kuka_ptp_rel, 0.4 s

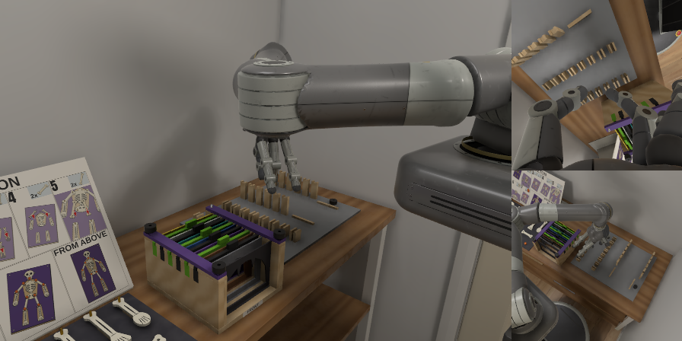R joints -62 93 -90 110 54 114 117, 562 62 181, -3 2 -100, -92 39 4, 32, tips 0 -29 176, 30 124 157, 0 27 178, -30 124 157. Torso joints 884. Base. Camera -159 740 559, 70 -62 -35, -65 -76 4

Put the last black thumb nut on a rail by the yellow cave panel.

PTP_REL {A1 12.12, A2 -3.30, A3 1.87, A4 -0.48, A5 -0.53, A6 -4.59, A7 -14.00}
GRIP(32.5)
SET_torso({t1 -2.6})
